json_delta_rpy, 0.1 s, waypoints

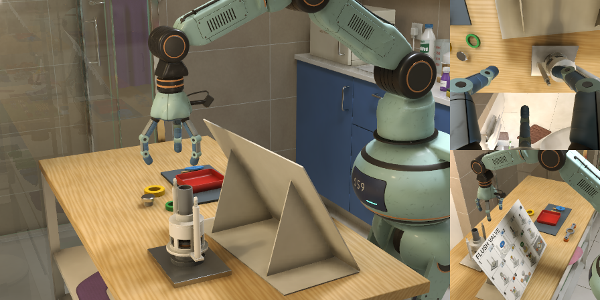R 624 5 217, 0 -1 -100, 50 87 -1, 99, tips 0 -57 147, 50 29 146, -50 28 146. Base. Camera 1096 1405 695, -37 -88 -30, -92 40 -2

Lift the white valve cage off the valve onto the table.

{"arm": {"position": {"x": 5.5, "y": 35.8, "z": -2.1}, "rotation": {"roll": 0.5, "pitch": -0.1, "yaw": -0.4}, "thumb": {"thumb_x": 0.0, "thumb_y": -0.7, "thumb_z": -0.1}, "index": {"index_x": 0.3, "index_y": 0.3, "index_z": 0.0}, "middle": {"middle_x": -0.2, "middle_y": 0.3, "middle_z": 0.0}}, "base": {"forward": 0.3, "left": -0.6, "turn_left": 0.0}}
